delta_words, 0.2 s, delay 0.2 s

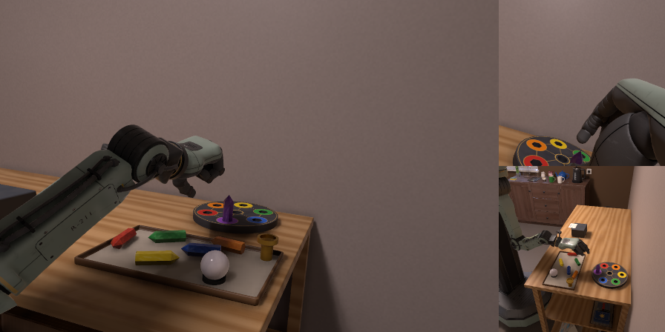R -100 172 768, 8 74 66, 47 -62 63, 16, tips 19 31 148, 20 81 150, 8 52 89, -13 48 80. Base. Camera 1098, 1 16 99, 100 -7 0

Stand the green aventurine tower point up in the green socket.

R left 16 down 4 near 10 tipnear 9 ccw 7 tipright 13t500500500i500499500m500500500r500500500 B500500500
